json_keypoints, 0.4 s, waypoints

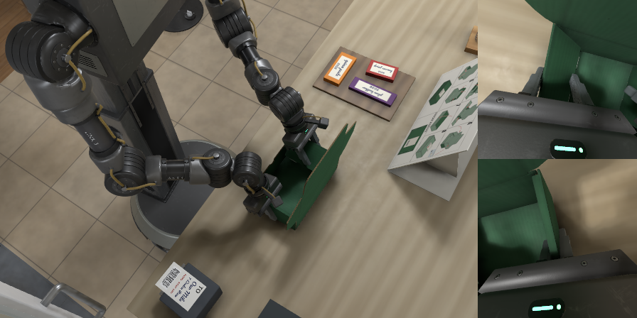R 498 -164 22, 39 -7 -92, -16 -99 1, 9. L 528 42 62, 44 -6 -90, -14 -99 0, 52. Base. Camera 713 -603 1265, -27 39 -88, 89 44 -8
{"right": {"points": [451.8, -155.7, 132.2, 500.4, -149.4, 21.7, 495.6, -178.5, 21.9]}, "left": {"points": [475.6, 50.1, 169.6, 522.6, 6.7, 61.9, 533.0, 78.1, 61.8]}, "base": [0.0, 0.0, 0.000]}

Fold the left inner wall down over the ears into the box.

{"right": {"points": [450.9, -155.6, 123.5, 501.6, -150.3, 13.9, 496.8, -178.2, 14.0]}, "left": {"points": [483.5, 54.6, 159.7, 531.0, 15.7, 52.1, 540.5, 77.1, 52.0]}}
